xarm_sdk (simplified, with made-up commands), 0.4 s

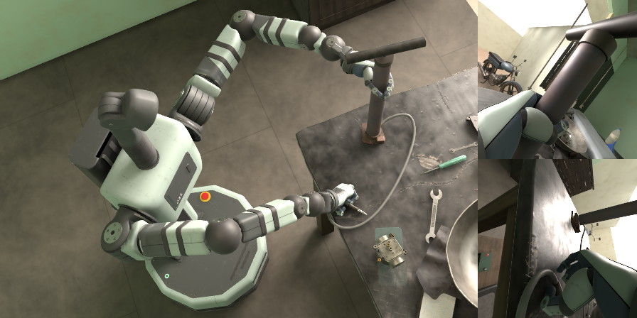R 561 171 900, 40 -6 -91, 16 99 1, 17, tips 13 19 90, 14 60 91, 6 36 62, -8 34 56. L 570 386 1215, 53 -85 -3, -85 -53 -6, 0, tips 14 -33 102, 17 -47 102, 4 -39 102, -10 -42 100. Camera 717 -360 2584, -28 30 -91, 90 41 -15
right.set_servo_cartesian([561.4, 171.3, 899.6, 179.4, 23.9, 170.4])
right.set_gripper_position(177)
right.move_thumb(13.4, 18.8, 90.3)
right.move_index(14.0, 59.9, 91.3)
right.move_middle(5.7, 36.5, 62.3)
right.move_ring(-8.5, 34.2, 55.7)
left.set_servo_cartesian([569.6, 386.3, 1215.4, -115.4, -86.4, -122.5])
left.set_gripper_position(0)
left.move_thumb(13.6, -32.8, 101.6)
left.move_index(17.0, -47.4, 102.4)
left.move_middle(4.3, -38.8, 101.9)
left.move_ring(-9.8, -41.7, 100.0)

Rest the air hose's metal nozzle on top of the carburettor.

right.set_servo_cartesian([561.2, 171.3, 899.6, 179.5, 23.9, 170.5])
right.set_gripper_position(103)
right.move_thumb(14.4, 23.4, 90.3)
right.move_index(14.0, 55.9, 91.3)
right.move_middle(5.7, 36.5, 62.2)
right.move_ring(-8.4, 34.2, 55.3)
left.set_servo_cartesian([569.6, 386.3, 1215.2, -116.5, -86.4, -121.5])
left.move_thumb(14.6, -53.8, 92.6)
left.move_index(17.0, -37.4, 99.4)
left.move_middle(4.4, -35.8, 99.9)
left.move_ring(-9.5, -39.3, 99.1)
